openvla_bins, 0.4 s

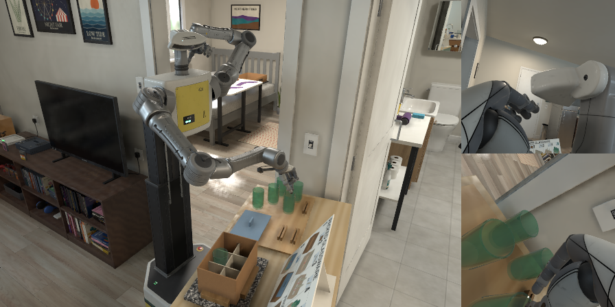R 284 167 1525, 36 91 23, 37 -36 86, 4, tips 16 36 135, 17 66 136, 7 47 81, -11 43 71. L -172 -464 1562, -22 79 -57, -75 24 61, 104, tips 9 10 133, 25 -112 135, 6 -113 135, -11 -113 131. Camera 904, 0 -91 -41

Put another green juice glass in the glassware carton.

128 136 132 128 128 128 0 129 132 128 129 122 128 128 128 128 128 128 128 128 128 128 128 128 128 255 128 128 128 128 128 128 128 128 128 128 128 128
